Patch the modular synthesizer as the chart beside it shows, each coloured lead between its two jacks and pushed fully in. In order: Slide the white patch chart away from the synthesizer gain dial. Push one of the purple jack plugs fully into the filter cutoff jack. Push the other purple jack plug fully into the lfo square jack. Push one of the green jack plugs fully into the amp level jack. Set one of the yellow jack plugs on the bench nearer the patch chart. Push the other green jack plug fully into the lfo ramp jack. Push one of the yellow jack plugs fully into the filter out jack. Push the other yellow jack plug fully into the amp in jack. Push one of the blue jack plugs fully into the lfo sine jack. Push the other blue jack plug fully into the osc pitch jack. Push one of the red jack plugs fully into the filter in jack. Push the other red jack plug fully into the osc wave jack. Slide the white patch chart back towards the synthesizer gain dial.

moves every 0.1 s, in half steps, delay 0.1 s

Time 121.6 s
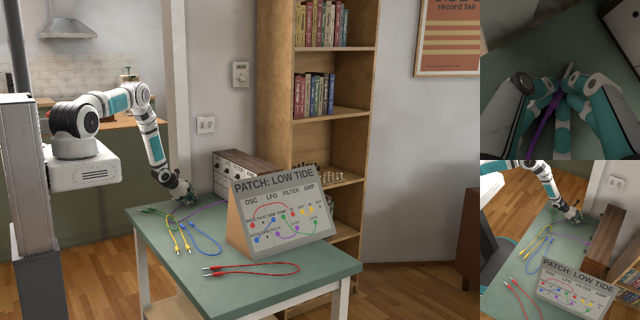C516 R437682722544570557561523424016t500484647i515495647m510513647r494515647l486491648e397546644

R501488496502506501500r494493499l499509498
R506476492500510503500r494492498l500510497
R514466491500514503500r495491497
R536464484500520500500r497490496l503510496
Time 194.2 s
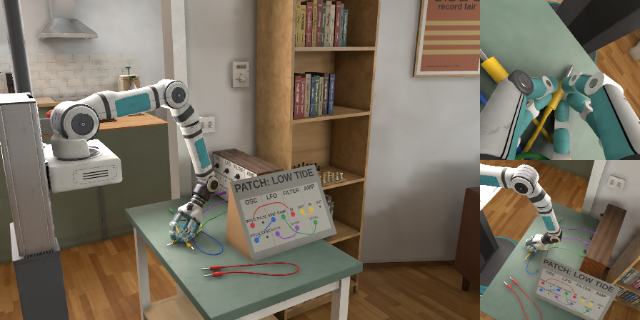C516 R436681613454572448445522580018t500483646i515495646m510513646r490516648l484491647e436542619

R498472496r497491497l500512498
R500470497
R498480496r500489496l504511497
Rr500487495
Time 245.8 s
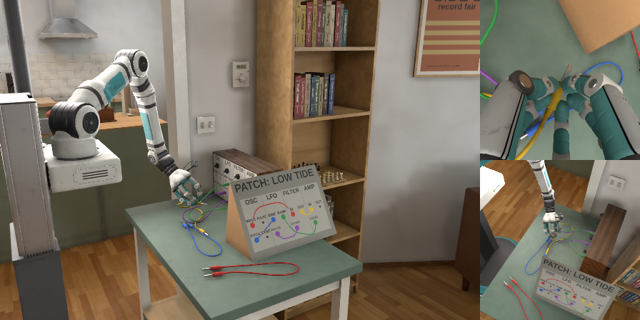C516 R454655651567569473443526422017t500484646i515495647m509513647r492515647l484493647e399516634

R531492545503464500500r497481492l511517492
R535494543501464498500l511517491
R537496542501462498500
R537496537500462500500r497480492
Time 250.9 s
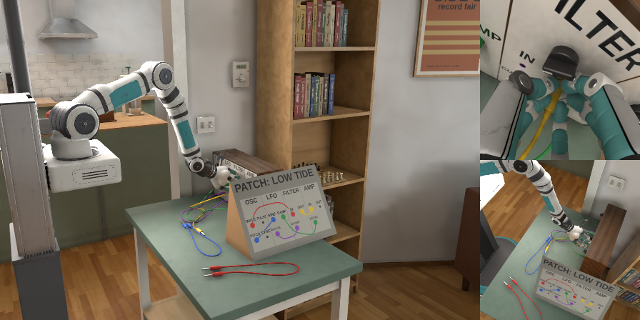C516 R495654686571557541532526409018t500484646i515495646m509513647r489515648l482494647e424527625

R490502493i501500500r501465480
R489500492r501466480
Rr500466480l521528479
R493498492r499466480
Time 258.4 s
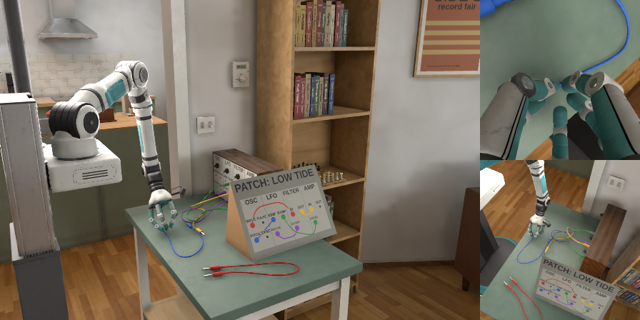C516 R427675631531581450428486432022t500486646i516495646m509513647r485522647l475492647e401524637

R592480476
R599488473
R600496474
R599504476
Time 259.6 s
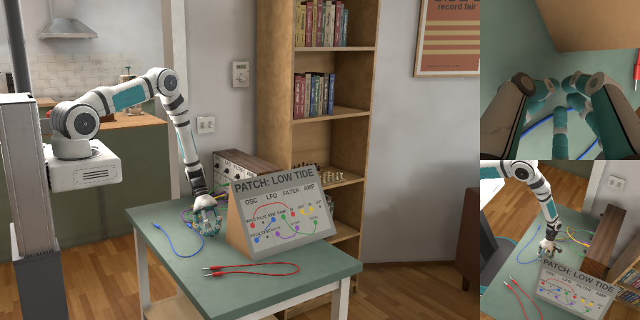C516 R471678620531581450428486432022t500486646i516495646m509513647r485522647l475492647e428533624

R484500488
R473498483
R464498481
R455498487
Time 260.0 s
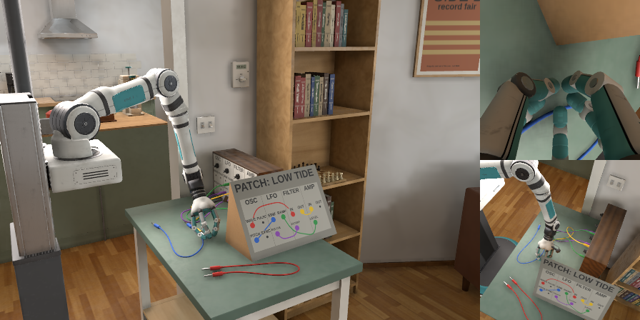C516 R468680618531581450428486432022t500486646i516495646m509513647r485522647l475492647e427532624

R448498494
R448500504
R449500515
R454498526
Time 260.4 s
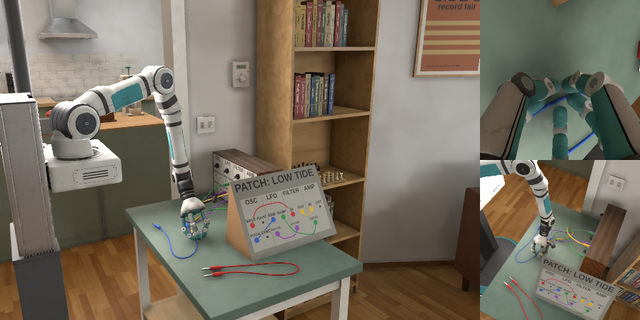C516 R457680617532581450428487432022t500486646i516495646m509513647r485522647l475492647e422531628

R458498531
R461498533
R462498534
R464498538
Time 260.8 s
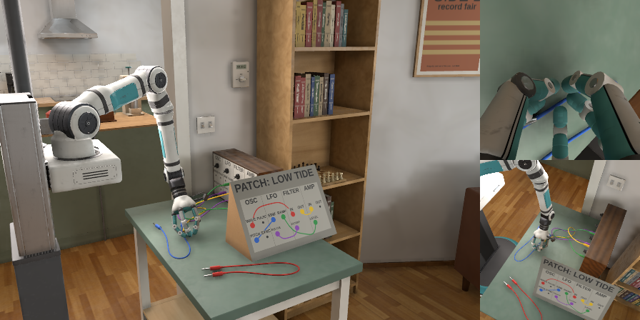C516 R448680624532581450428487432022t500486646i516495646m509513647r485522647l475492647e415531633

R464498538
R466498537
R468498534
R474500526l499500500
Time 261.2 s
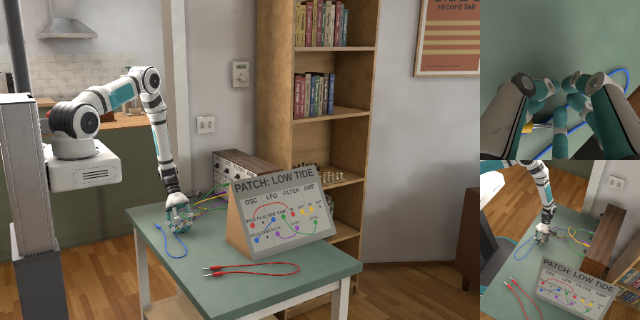C516 R440680633532581450428486432022t500486646i516495646m509513647r485522647l475492647e408531637

R478500516
R489498509l498500500
Rl497500500
Rl497500501
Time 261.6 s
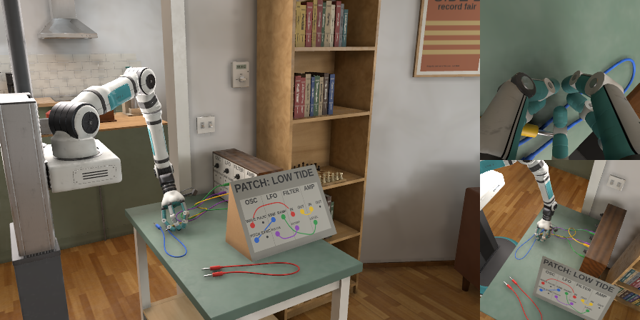C516 R436680638531581450428486432022t500486646i516495646m509513647r485522647l475492646e404532639

Rl496500501
Rl496499501
Rl497499501
Rl498499501
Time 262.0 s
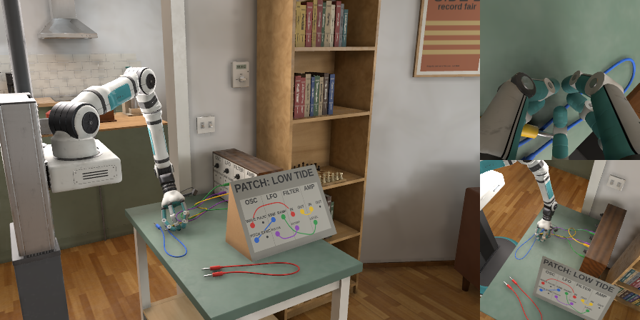C516 R436679638531581450428486432022t500486646i516495646m509513647r485522647l474492647e404532639

Rl499499501
Rl501500501
Rl502501500
Rl503502499
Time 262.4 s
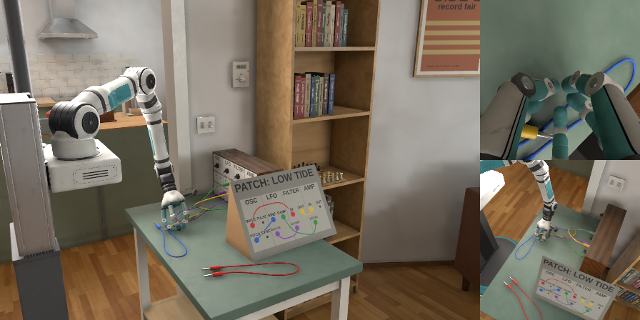C516 R436680638531581450428486432022t500486646i516495646m509513647r485522647l473491647e404532639

Rl502501499
Rl500500499
hold
R500498497500502500500
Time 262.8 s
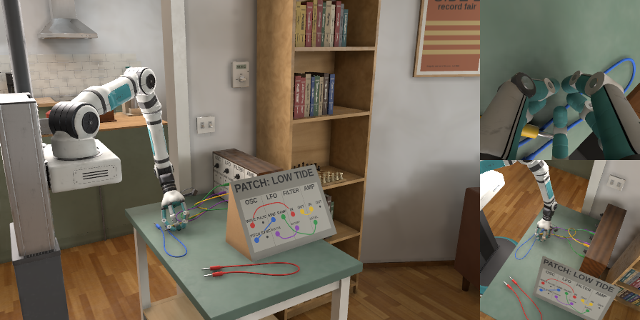C516 R436680638531581450428486432022t500486646i516495646m509513647r485522647l476492647e404532639

R500492497499508494500
R500486500498516489500
R504482505497520483500
R507480510499524482500
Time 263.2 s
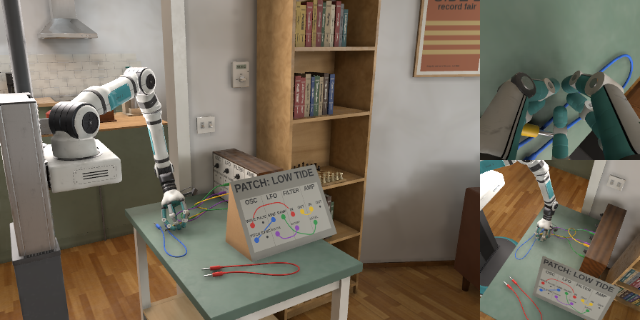C516 R436678638531579448423489437022t500486646i516495646m509513647r485522647l475492646e404532639

R514478518500526480500
R519474524503526480500
R522472528503526480500
R523470529501526481500
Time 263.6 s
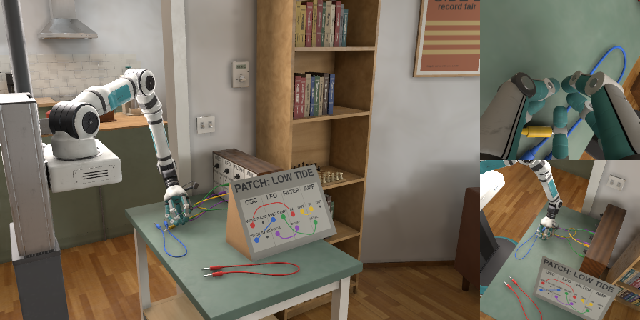C516 R439674642532575442412501453022t500486646i516495646m509513647r485522647l475492646e403533639

R525470531501526481500
R524472528503524482500
R519476524503520485500
R514480518502518487500
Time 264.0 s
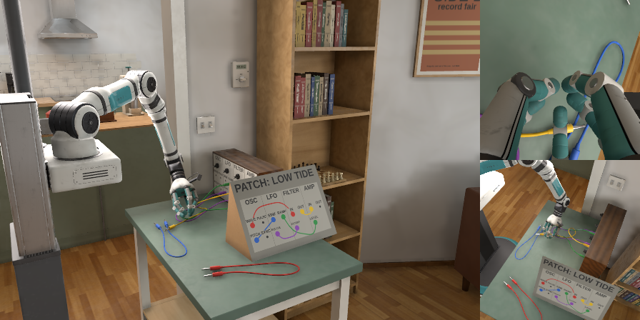C516 R445667649530571437405516473022t500486646i516495646m509513647r485522647l475492646e405535639

R512484514500514490500
R510488507500508493500
hold
hold
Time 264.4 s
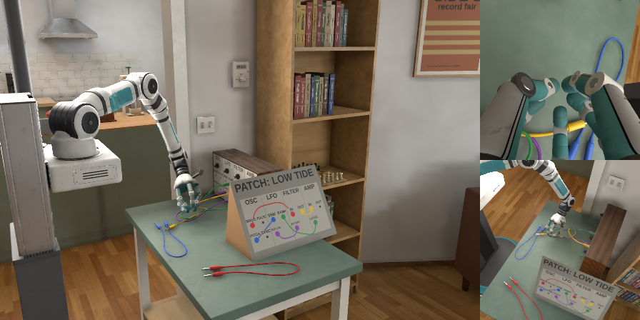C516 R447664652529570435404522481022t500486646i516495646m509513647r485522647l475492646e406537639

R498498499
hold
R500498497500498500500
R501498498499488502500
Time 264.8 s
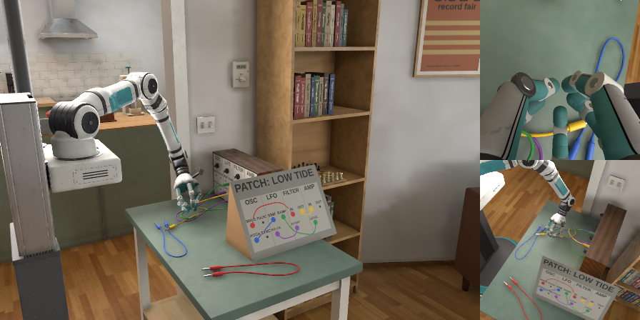C516 R447664652530570435404523481022t500486646i516495646m509513647r485522647l475492646e406536639

R501498498498478503500
R500500497496470505500
R501500498496466505500
R501500498496464505500
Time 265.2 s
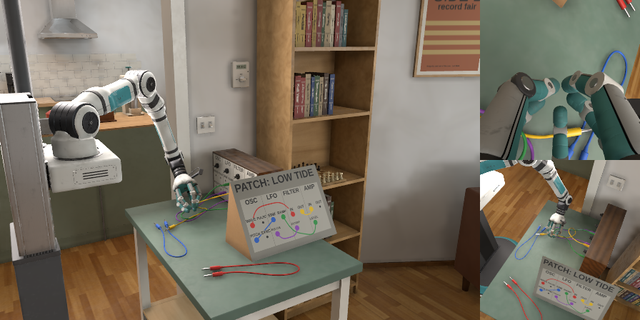C516 R447664652539569439409519463022t500486646i516495646m509513647r485522647l475492646e404535640

R502500497496464505500
R502500497495464506500
R502500497495464506500
R502500497495464506500
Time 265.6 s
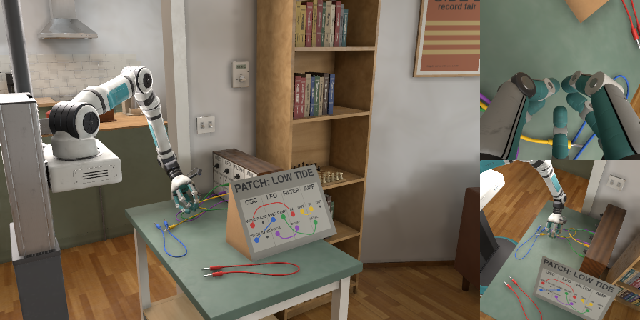C516 R448665653551569449421514440022t500486646i516495646m509513647r485522647l475492646e401531640

R501500498494464508500
R501500498494464508500
R501500498494466508500
R501498498494466508500
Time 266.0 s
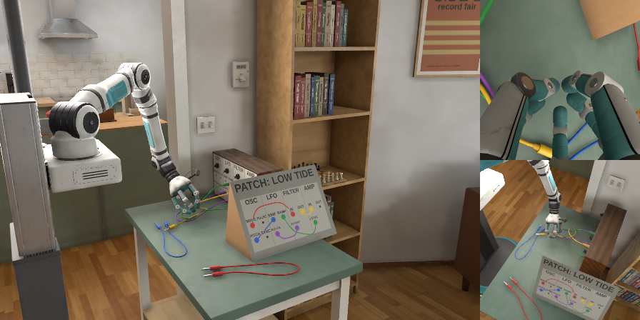C516 R449665653559570461440506420022t500486646i516495646m509513647r485522647l475492646e399528639

R500498500494466508500
R500500500493466510500
R500500500493464510500
R500498500493466510500
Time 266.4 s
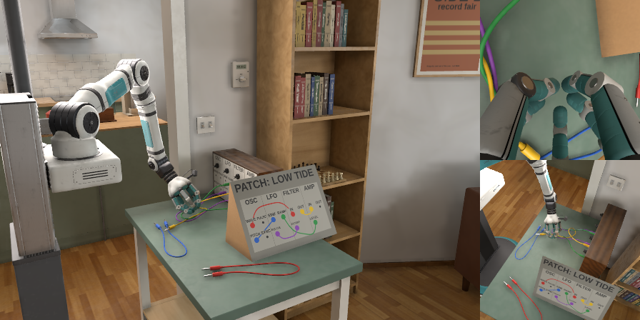C516 R450665654563573473463498407022t500486646i516495646m509513647r485522647l475492646e399525638

R500498500493466510500
R500498503493466510500
R500498503493466510500
R499498504493466510500
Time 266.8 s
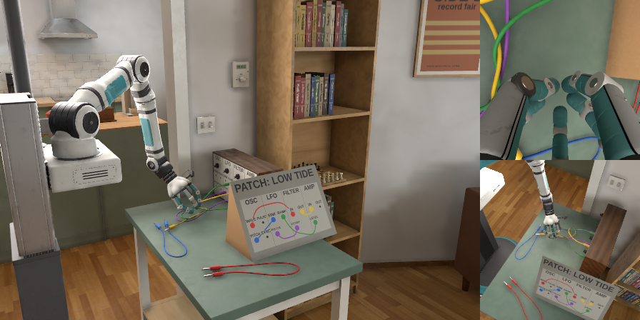C516 R450666655563576485489490401022t500486646i516495646m509513647r485522647l475492646e400521636

R499496504493466510500
R500496503493466510500
R500496503491466509500
R499496504491466509500
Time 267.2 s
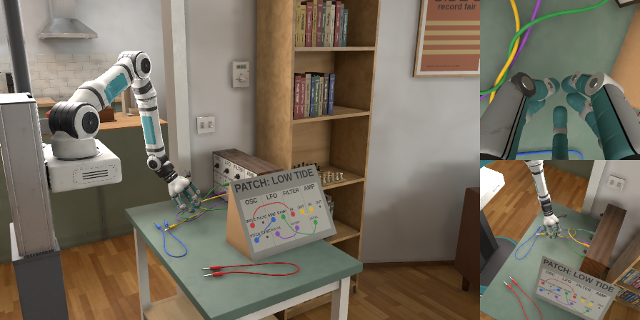C516 R450666657560580497515484402022t500486646i516495646m509513647r485522647l475492646e402518634

R499498504493466510500
R499498502492466511500
R499496502490466510500
R499496502491466509500
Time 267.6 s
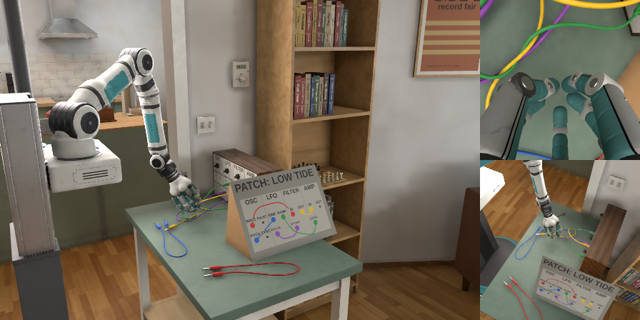C516 R449665658554584506541480411022t500486646i516495646m509513647r485522647l475492646e404515631

R497498500492466511500
R496498499492466511500
R497498498492466511500
R497498498492468511500
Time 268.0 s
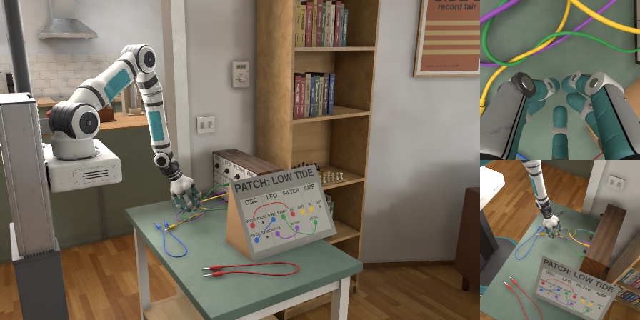C516 R448665659545589512564478427022t500486646i516495646m509513647r485522647l475492646e407512627

R496500495492468511500
R494500495492466511500
R495498496492466511500
R495498496493466512500
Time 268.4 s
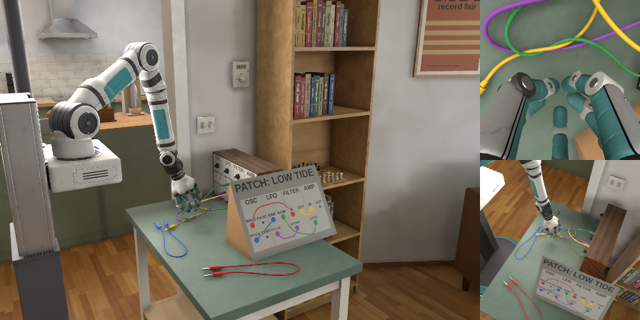C516 R447666659533593516582480447022t500486646i516495646m509513647r485522647l475492646e411510624

R494500495494468515500
R492500497495468514500
R493498500496466512500
R493498500498466513500
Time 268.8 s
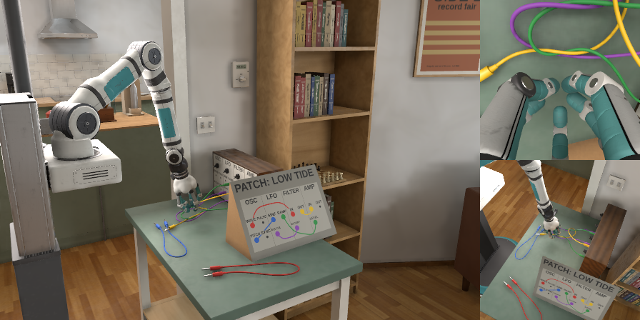C516 R445666659520596518595486470022t500486646i516495646m509513647r485522647l475492646e414509621

R494498498498466513500
R491498499501466513500
R492496501502466514500
R492496501503466512500
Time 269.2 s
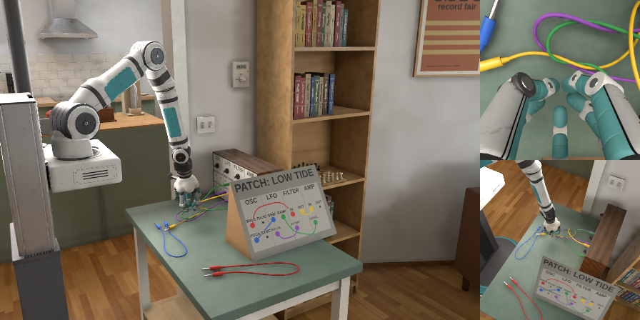C516 R444666659505598520600496496022t500486646i516495646m509513647r485522647l475492646e418509619

R493496500503464512500
R493496500505464511500
R493496500505466511500
R492496497505466511500
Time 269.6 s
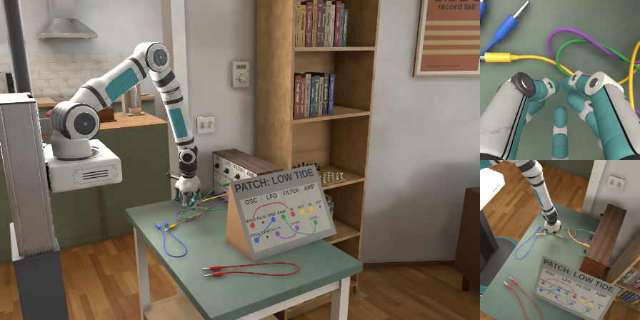C516 R441666660491597522597504523022t500486646i516495646m509513647r485522647l475492646e421510617

R492496497505466511500
R491498496503466510500
R492498494504464508500
R491498491504464508500
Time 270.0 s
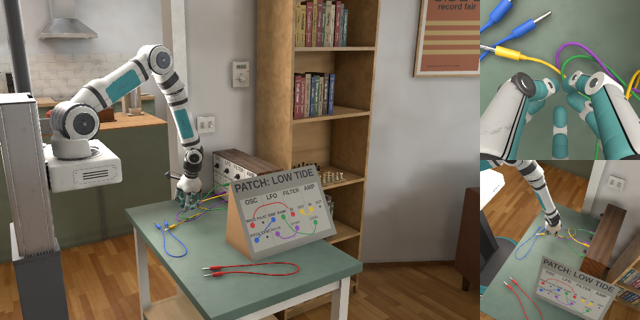C516 R439665660478595520587510548022t500486646i516495646m509513647r485522647l475492646e424512616

R493498490503466510500
R493500490503466510500
R493500490503464510500
R492500487501464508500
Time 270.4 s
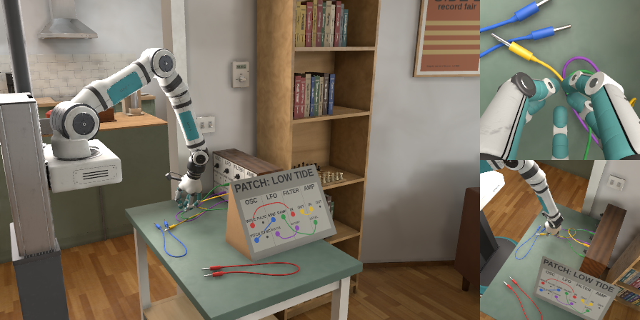C516 R437665658466593514568514572022t500486646i516495646m509513647r485522647l475492646e427516616

R493500485501464508500
R493500485501464508500
R493500485501464508500
R492500487501466508500
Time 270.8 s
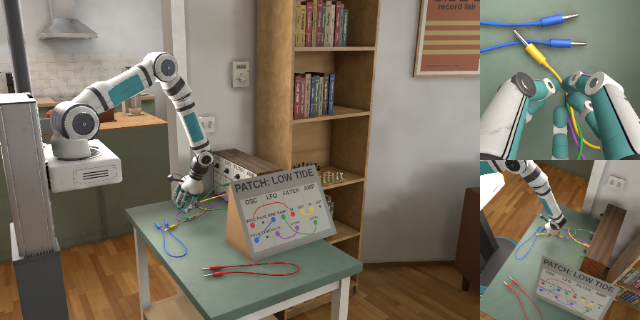C516 R436666655457590504545517588022t500486646i516495646m509513647r485522647l475492646e428520617

R494500488500466507500
R494500488500464507500
R494500488500464507500
R495498489499464509500
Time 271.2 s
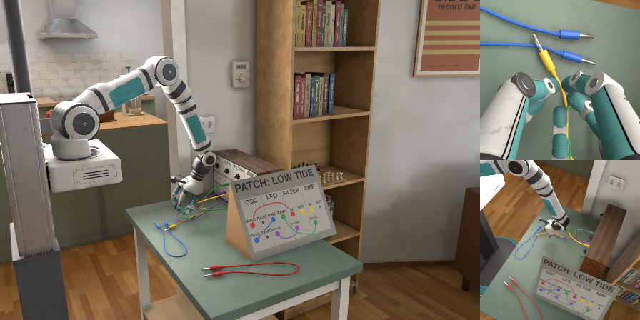C516 R435666652453588492519519596022t500486646i516495646m509513647r485522647l475492646e428523619

R494498491499464509500
R496500492499464509500
R496498492499466509500
R496498492497466508500
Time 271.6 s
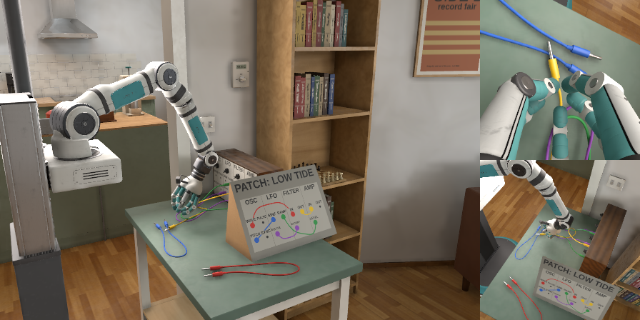C516 R434666650451585479494520598022t500486646i516495646m509513647r485522647l475492646e428527621

R496498492497464508500
R496498492497464508500
R498498493497464508500
R498496493497466508500
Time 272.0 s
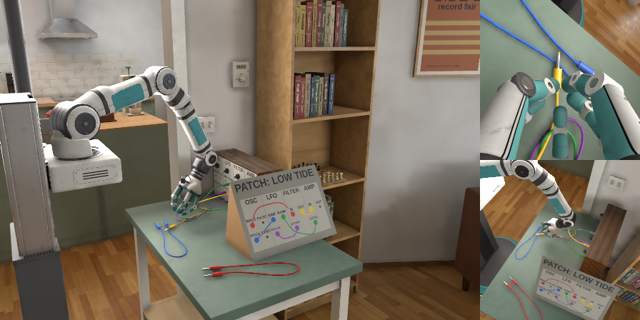C516 R433666649453581464467522592022t500486646i516495646m509513647r485522647l475492646e426531625

R496498492494466508500
R498498493494464508500
R498498493494466508500
R496498495494470508500
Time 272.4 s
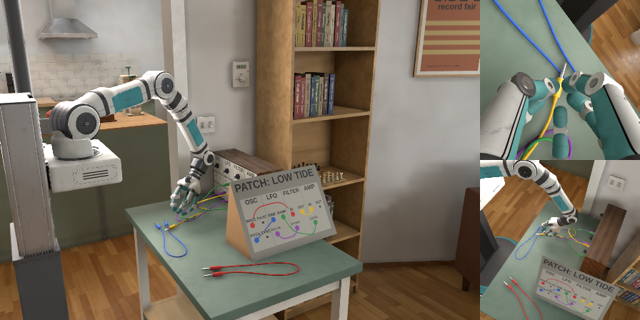C516 R433665647460576450443522579022t500486646i516495646m509513647r485522647l475492646e423535629

R496498495494474508500
R498498493495480506500
R499498494498488503500
R500498497499494502500
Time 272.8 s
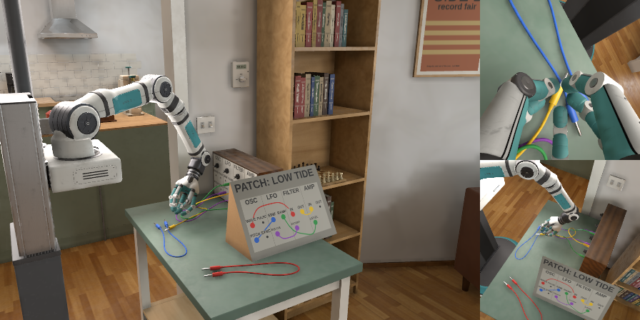C516 R433665646466572440428521566022t500486646i516495646m509513647r485522647l475492646e420539632

R500498497500498500500
hold
hold
R482518497500506500500
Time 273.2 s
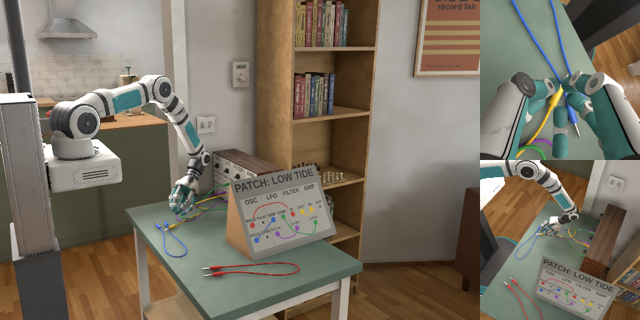C516 R433665646466572439428521566022t500486646i516495646m509513647r485522647l475492646e420539632

R465536497500512500500
R464546496500512500500
R472548497500512500500
R482542497500508500500
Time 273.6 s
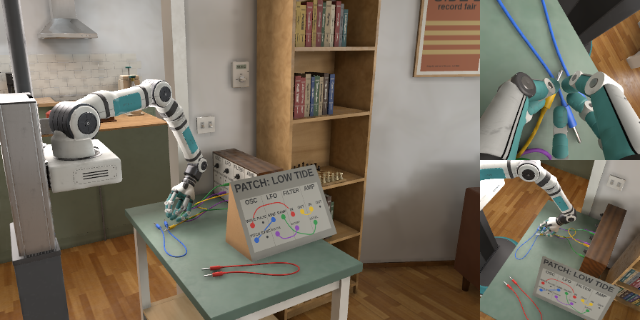C516 R427673646462572442433522571022t500486646i516495646m509513647r485522647l475492646e419543633

R492532497503504500500
R497522498
R497516498
R498508499500500500500
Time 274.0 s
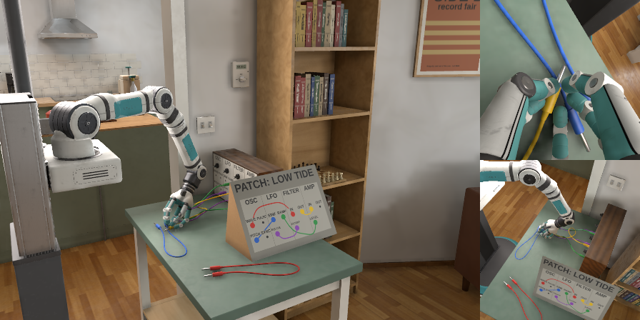C516 R425680646460572443435521573022t500486646i516495646m509513647r485521647l475492646e420549634

Rr498501500l498501501
Rr495502501l496502502
Rr492503502l493504503
Rr490504503l492505503
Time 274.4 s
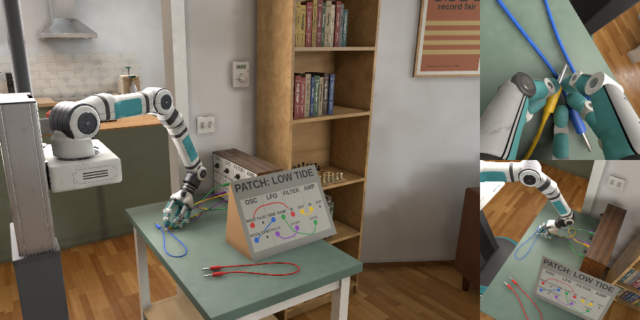C516 R425681646460572443435521573021t500486646i516495646m509513647r487520645l477491646e420551634

Rt500498500i499500500r499500501l499501501
R498504496r501497501l503502500
R497506498r504494501l504502500
R497506498r501497501
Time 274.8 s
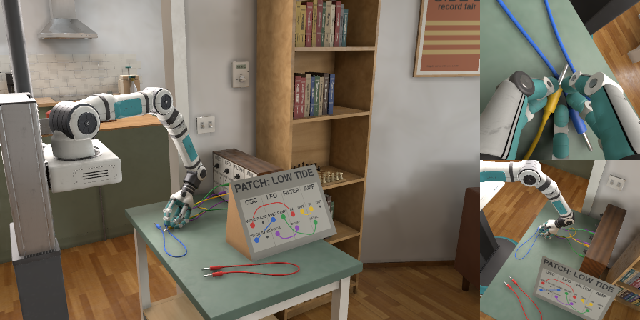C516 R425681646460572443435521573020t500484646i515495646m509513647r488519646l479491646e420551634

R498504496r501496501l497501501
R496504495t500501500i498501499m498498499r499498500l500503500
R496506495t500505498i493502497m495494496r501494497l504504498
Rt500508496i489503494m493490494r504491495l508506496
